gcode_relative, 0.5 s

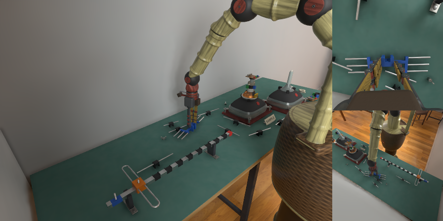R 583 331 809, 1 1 -100, -66 75 0, 39. Base. Camera -366 716 1432, 86 -21 -47, -26 -96 -5

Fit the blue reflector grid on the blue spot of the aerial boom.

G91 G1 X-5.6 Y-0.6 Z30.9 A0.0 B0.0 C0.0 S30.0
